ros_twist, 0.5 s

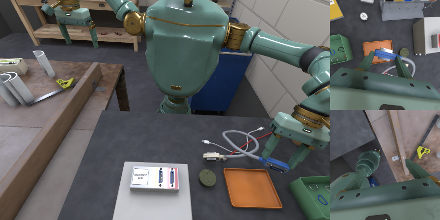R 299 -394 308, 0 0 -100, 0 -100 0, 110. L 598 339 203, 39 -13 -91, -16 -98 8, 59. Base. Camera 867 52 595, -69 -10 -72, -20 98 5

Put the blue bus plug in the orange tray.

right_twist: {linear: {x: 0.000, y: 0.000, z: 0.000}, angular: {x: 0.00, y: 0.00, z: 0.00}}
right_gripper: {position: 0.110}
left_twist: {linear: {x: 0.006, y: -0.002, z: -0.136}, angular: {x: -0.01, y: -0.01, z: 0.00}}
left_gripper: {position: 0.049}
cmd_vel: {linear: {x: 0.000, y: 0.000}, angular: {z: 0.000}}
